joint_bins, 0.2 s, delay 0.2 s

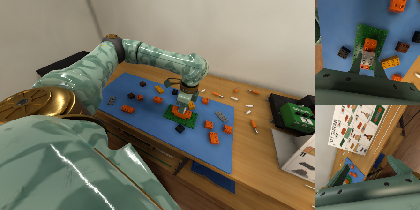R joints 78 117 -38 137 -88 70 -137, 385 -378 298, 64 19 -74, -36 -78 -51, 110. L joints 102 49 -95 115 119 -103 28, 470 210 72, 0 0 -100, 93 35 0, 31. Torso joints 232. Base. Head 47 49. Camera 165 57 463, 44 48 -75, 74 -68 0

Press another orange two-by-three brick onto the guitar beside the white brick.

128 128 128 128 128 128 128 255 128 128 128 128 129 128 128 117 128 128 128 128 128 128
